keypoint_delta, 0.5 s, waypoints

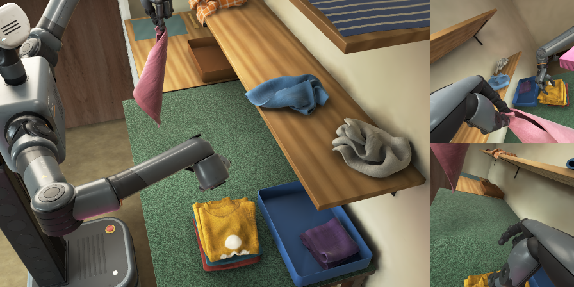R -36 876 792, -21 96 18, 39 -9 92, 37, tips 17 10 124, 27 82 125, 6 43 75, -13 40 66. L -167 538 1095, 19 97 -12, -80 23 55, 0, tips 15 -37 124, 24 -51 125, 6 -45 64, -14 -43 56. Base. Camera 1070, -1 68 73, 100 2 0

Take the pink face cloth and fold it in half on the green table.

R500500500502500504499501495t500500500i500500500m500500500r500500500 L510610494466502520464508516t504484495i499515494m500500500r500500500 B500500500
